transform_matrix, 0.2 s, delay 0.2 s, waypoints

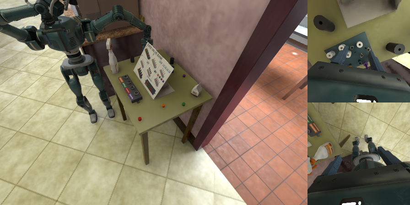R 288 16 381, 0 0 -100, 0 -100 0, 110. L 177 688 100, 23 -10 -97, -40 -92 0, 61. Base. Camera 1412 316 907, -59 21 -78, 33 94 1
right matrix: 1.000 -0.001 0.000 0.288 -0.001 -1.000 0.002 0.016 0.000 -0.002 -1.000 0.381; gripper: 0.110
left matrix: 0.887 -0.400 0.232 0.177 -0.388 -0.917 -0.098 0.688 0.252 -0.003 -0.968 0.100; gripper: 0.061
base: 0.000 0.000 0.000

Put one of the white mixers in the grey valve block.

left matrix: 0.800 -0.563 0.209 0.191 -0.545 -0.826 -0.141 0.680 0.252 -0.001 -0.968 0.071; gripper: 0.042
